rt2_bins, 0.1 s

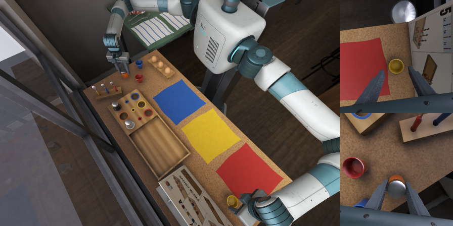R 532 -313 38, 0 0 -100, 80 -60 0, 47. L 415 672 108, 0 0 -100, 99 14 0, 66. Base. Camera 629 463 892, -22 -37 -91, -86 52 -1

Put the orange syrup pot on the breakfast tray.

0 128 128 132 128 128 128 169 128 128 128 128 128 128 123 128 128 128
